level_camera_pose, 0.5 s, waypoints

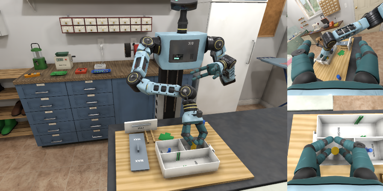R 222 496 543, 9 76 -64, -99 -1 -15, 0, tips 19 -11 128, 19 5 127, -19 16 131, -19 -16 131. L 305 287 811, -80 15 -58, -50 37 79, 112, tips 19 66 131, 19 -66 131, -19 -66 131, -19 66 131. Base. Camera 571, 0 45 89, 100 0 0
R556624386509576436401499485000t500500500i500500500m500500500r500500500 L576572453420515442450537579112t500500500i500500500m500500500r500500500 B500500500

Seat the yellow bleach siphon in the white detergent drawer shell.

R556624386509577436401499485025t500490503i500517504m500505501r500495501
